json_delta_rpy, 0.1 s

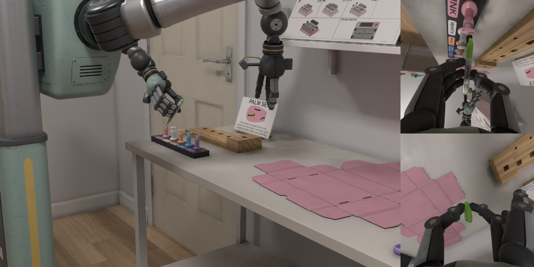R 574 -211 182, 6 9 -99, 49 86 10, 5, tips 0 -12 144, 23 89 140, 0 10 146, -23 78 145. L 462 152 121, 14 -73 -67, 98 19 0, 6, tips 0 13 144, 23 -11 146, 0 -11 146, -23 -11 146. Base. Camera -445 -1340 448, 55 80 -23, 83 -56 -1

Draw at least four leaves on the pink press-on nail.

{"right": {"grip": 0.00}, "left": {"position": {"x": -1.3, "y": 1.3, "z": 0.4}, "grip": 0.00}}
